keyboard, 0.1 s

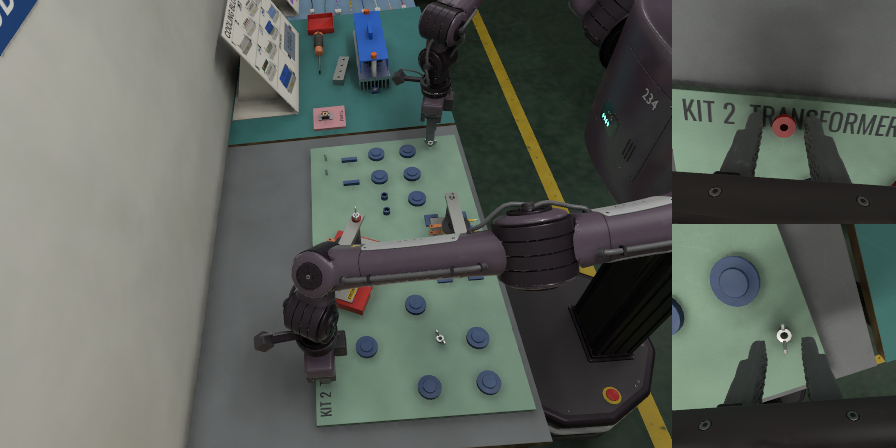R 168 819 911, 0 100 0, 25 0 97, 28. L -93 848 327, 0 100 0, -5 0 100, 34. Base. Camera 1659, -7 79 61, 100 9 0

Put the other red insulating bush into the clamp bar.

L> x24
